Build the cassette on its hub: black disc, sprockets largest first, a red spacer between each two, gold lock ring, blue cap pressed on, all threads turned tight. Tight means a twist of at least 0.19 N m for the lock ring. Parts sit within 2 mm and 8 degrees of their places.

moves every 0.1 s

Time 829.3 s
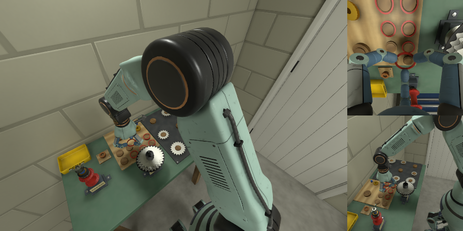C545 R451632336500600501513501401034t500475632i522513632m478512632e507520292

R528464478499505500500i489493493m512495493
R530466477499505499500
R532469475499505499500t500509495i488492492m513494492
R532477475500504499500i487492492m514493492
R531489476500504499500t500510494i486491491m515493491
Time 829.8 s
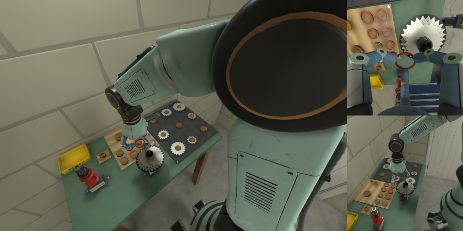C545 R468615323500600501504501400034t500475632i522513632m478512632e526509276

R525503480499504499500t500511494
R515516488499503499500t500511493i485490490m516492490
R506521495499502500500
R501518499500501500500
R500510500
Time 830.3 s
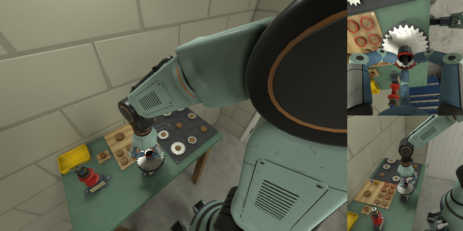C545 R476622317500600500499500400034t500475632i522513632m478512632e530508273

hold
R500501500
hold
hold
R501501500
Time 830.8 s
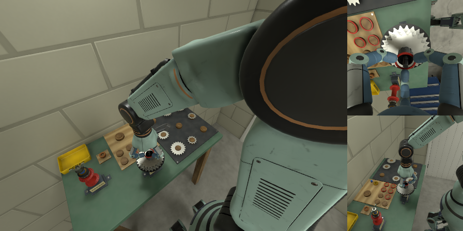C545 R475623317500600500499500400034t500475632i522513632m478512632e529508274

R501503500500500501500
R500504500
R500504500
R500504500
R500505500
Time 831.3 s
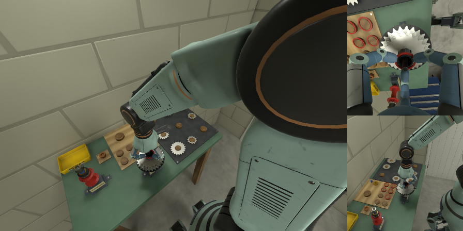C545 R476625317499600500499500400034t500475632i522513632m478512632e529508274

R500507500t500511494i486490491m516493491
R500509500
R500509500
R500508500
R500506500
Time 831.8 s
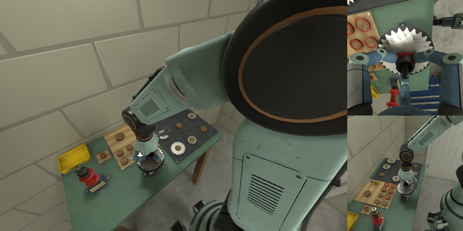C545 R476629317499600500499500400034t500475632i522513632m478512632e526509276

R500504500m515494491
Rt500510494i487491491
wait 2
Rt500505497i493495496m508497496
R500500500500499500500t500501500i499500500m501500500
Rt500498500i502501500m498501500
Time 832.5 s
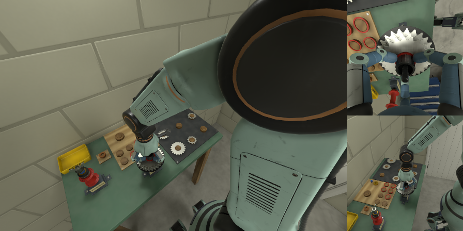C545 R476630317499600500500500400034t500475632i522513632m478512632e526509277

R500499500500501500500t500495500i504502500m496502500
R500496500t500491502i510505506m490505505
R500492501t500488510i517510514m485509513
R500485501t500477513i521512513m479513513
R501480505500501500500m484510508
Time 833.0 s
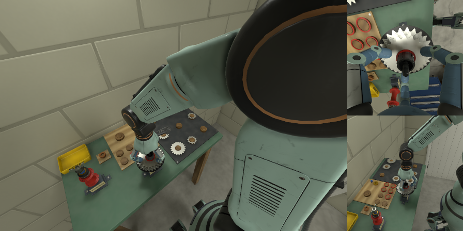C545 R476627317499600501499501400070t500459642i539522645m462522644e528509275

R504478517500502500500i508505502
R507479531499503500500m496502501
R510486542499503500500
R512495548500503499500t500497500
R514502549501504499500
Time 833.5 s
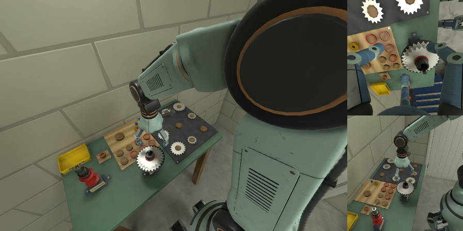C545 R480618335499600499494499400092t500447646i547527647m452527647e527509279

R515505549501504500500
R515507549501504500500
R515509549501504499500
R515511549501503499500
R516512548501503500500
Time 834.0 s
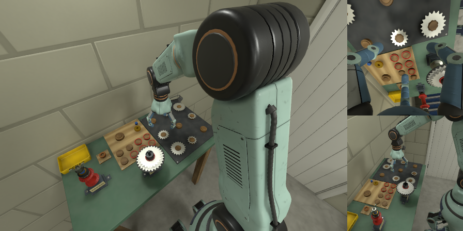C545 R489622361500600499487499401093t500445647i547527647m452527647e522516295

R516512547501504500500
R516513547501504500500
R516515548501504499500
R516515547501503499500
R515516546501503500500
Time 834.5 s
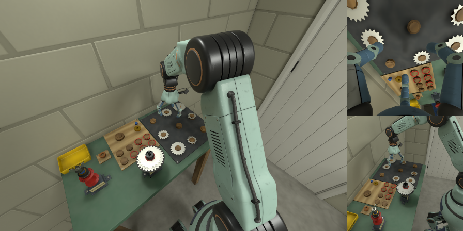C545 R498629387500600499480499402093t500445647i547527647m452527647e521528314

R516517545501504500500
R516517545501504500500
R515518544501504500500
R514520543501503500500
R513521540501503500500
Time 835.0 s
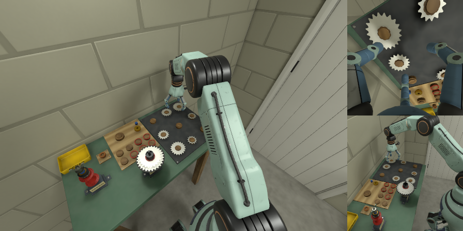C545 R506638412500600499473500404093t500445647i547527647m452527647e523547332

R511520535501503499500
R509519527501503499500
R506517517
R503515509501501500500
R501508504
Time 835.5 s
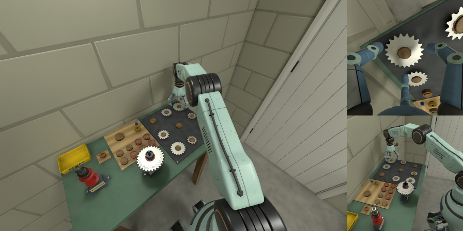C545 R511648425501600500469500405093t500445647i547527647m452527647e525563342

hold
hold
hold
hold
hold
R500504500
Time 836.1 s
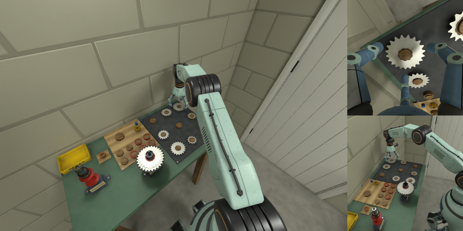C545 R511649425501600500469501405093t500445647i547527647m452527647e525564342

R500508500500500501500
R500510500
R500509500
R500507500
R500505500
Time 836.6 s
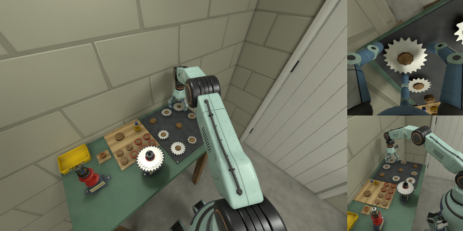C545 R511653425500600500469500405093t500445647i547527647m452527647e525565343

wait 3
Rt500504500i495497500m505497500
hold
Rt500504500
Ri497498500m504498500
Rt500503500i495497500m505498500
Rt500505500m506497500
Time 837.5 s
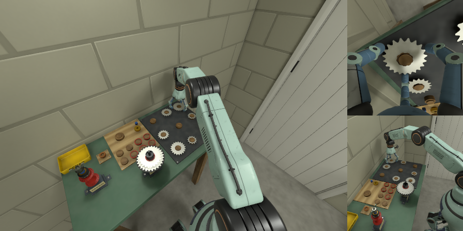C545 R511654425500600500469500405085t500449647i544525647m456525647e525566343

Rt500506500i495497500
Rt500507500i495497500
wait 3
R500499500
R500493499
R499485497
R496478488500501500500
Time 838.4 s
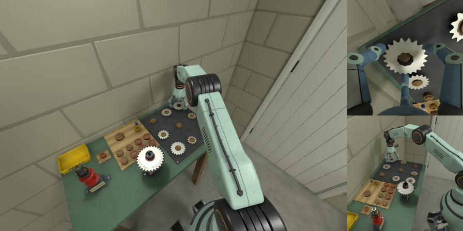C545 R511649424500600500469500405085t500450647i544526647m456526647e525563342

R492474478500502501500
R488472468
R485471461500502501500
R485472459499502501500
R484473457499502501500
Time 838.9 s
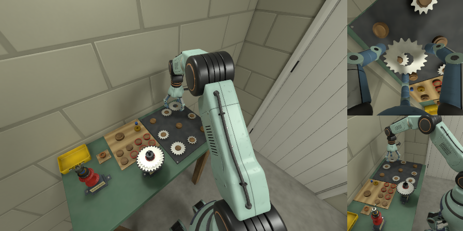C545 R503634405498600501465500406085t500450647i544526647m456526647e523541328

R484476456499502501500
R483476455499502501500
R483477455499502501500
R483478455499502501500
R483479454499502501500
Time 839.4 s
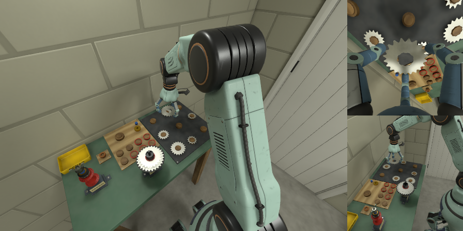C545 R494622380496600501461499408085t500450647i544526647m456526647e522523308

R483480453499502501500
R483481453499502502500
R483482453499502502500
R484483453499502501500
R484484452499502501500
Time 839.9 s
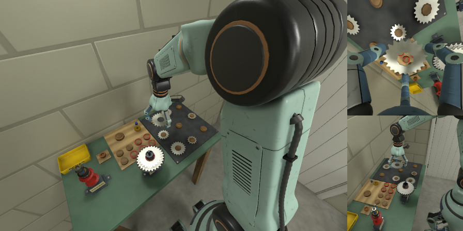C545 R485612354494600501458499409085t500450647i544526647m456526647e526512287

R484486451499502501500
R485487451499502501500
R486491450499502501500
R488497451498502502500
R490507454498502502500
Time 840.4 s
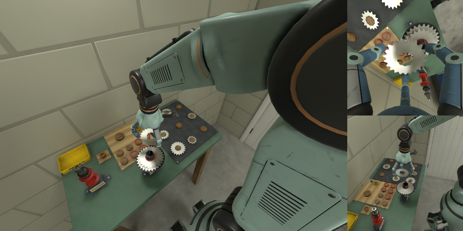C545 R477609327492600501454497411085t500450647i544526647m456526647e534507270

R493516461499502501500
R496523474499502501500
R499525488
R500522496
R500516499
